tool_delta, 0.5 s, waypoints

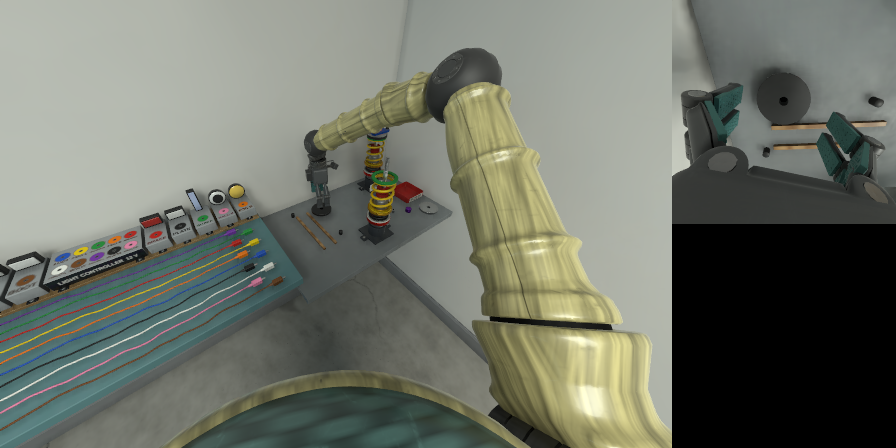R -65 543 767, 1 100 1, 27 0 -96, 102. Base. Camera 1342, 0 67 74, 100 0 0

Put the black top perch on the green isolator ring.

R501499556
